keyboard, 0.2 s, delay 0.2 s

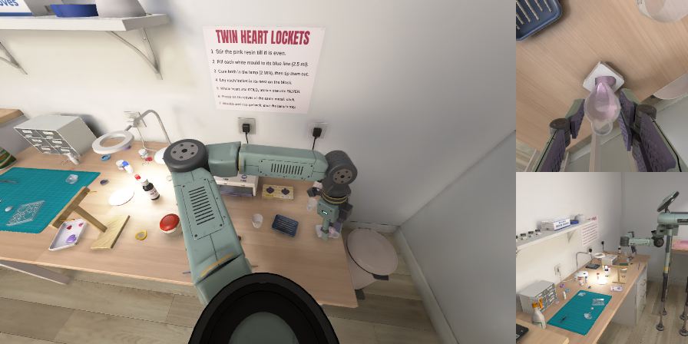R 235 531 262, 15 97 -18, 76 0 65, 41. Base. Head 4 45. Camera 575, 0 71 71, 100 0 0

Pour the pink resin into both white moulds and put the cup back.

> s1 i1 j1 x1
